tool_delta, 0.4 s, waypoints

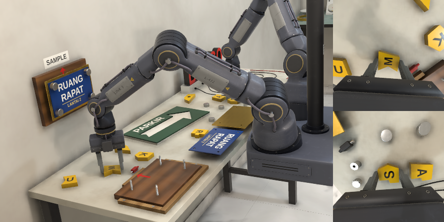R 234 662 1925, 0 100 0, -72 0 69, 55. L -258 661 1350, 0 100 0, 99 0 13, 55. Base. Camera 682, -4 34 94, 99 11 0

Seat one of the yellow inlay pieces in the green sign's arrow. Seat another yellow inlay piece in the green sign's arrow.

R500500497500500500490 L500500497500500498490 B500500500
